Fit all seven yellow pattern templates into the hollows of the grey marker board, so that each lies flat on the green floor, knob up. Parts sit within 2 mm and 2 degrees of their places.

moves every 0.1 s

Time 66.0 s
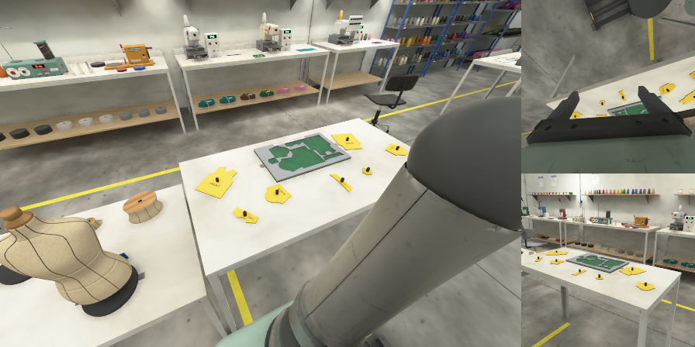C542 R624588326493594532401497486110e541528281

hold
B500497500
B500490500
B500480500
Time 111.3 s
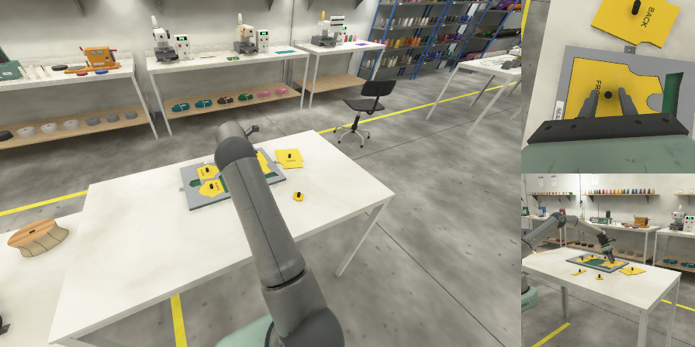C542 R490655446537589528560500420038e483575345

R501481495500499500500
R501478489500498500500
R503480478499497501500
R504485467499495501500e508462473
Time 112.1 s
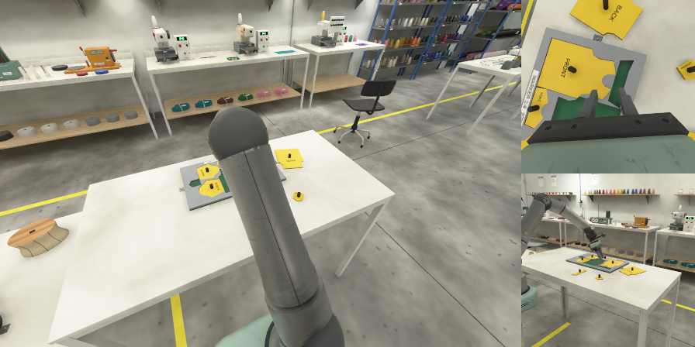C542 R494645416530590531572500431038e488548323

R508500447498493501500
R507500447498492501500
R507500447498492501500
R508501447497493501500
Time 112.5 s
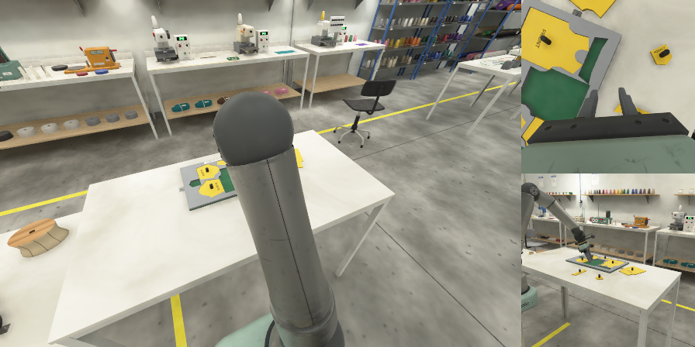C542 R497645393525591533580500440038e495536306

R508503449497494501500
R506506452498494501500
R505510462498495501500
R504512474499496501500
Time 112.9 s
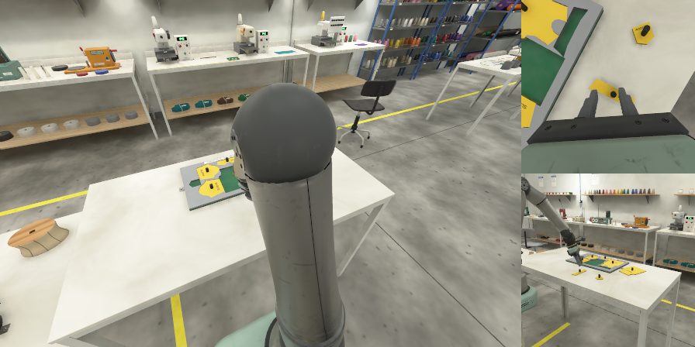C542 R500648374520592532585500447038e502530294

R502511486
R501507494
R500504499499500500500
hold
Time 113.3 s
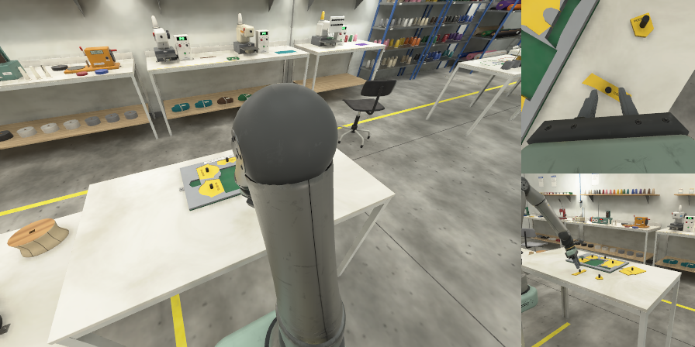C542 R500651372519593532585500448038e502530293

R500500500
hold
R500501500
R501506502
R502511504
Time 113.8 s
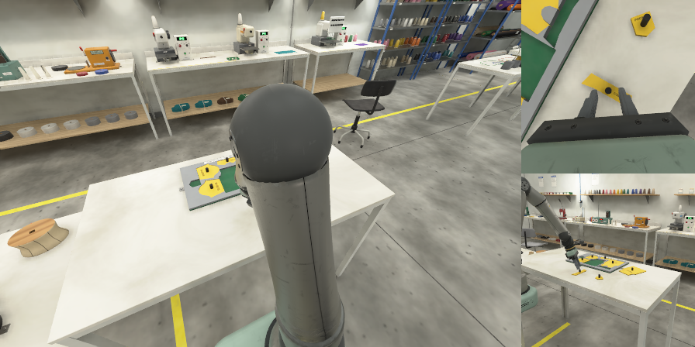C542 R500652372519593532585500448038e501530294

R503514504
R502514503
R501510502
R500505501
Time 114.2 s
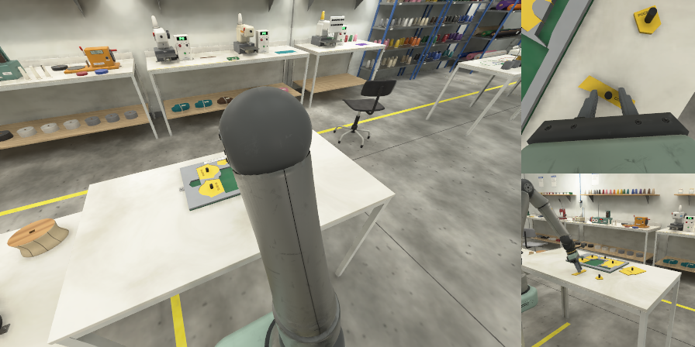C542 R501658373520593532585500448038e498532299

hold
hold
R500500500500500500462
hold
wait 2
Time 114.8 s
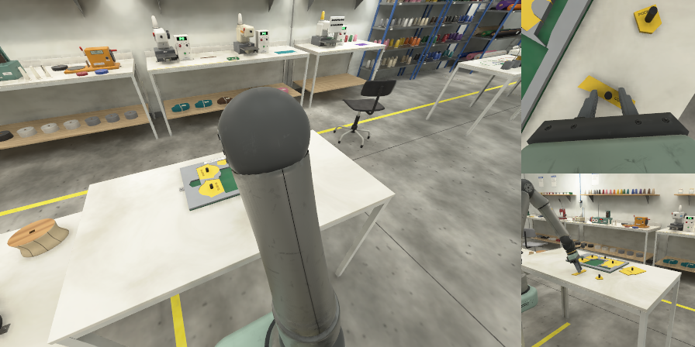C542 R501658373519593532585500448030e498533299

hold
hold
hold
hold
R500493500
